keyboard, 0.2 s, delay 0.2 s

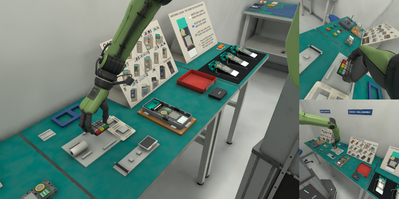R -180 539 617, -1 100 0, -64 0 -77, 46, tips 15 15 124, 24 76 125, 6 76 125, -10 43 56. Base. Camera 1443, 0 57 82, 100 0 0

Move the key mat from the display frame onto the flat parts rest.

> d1 f19 x15
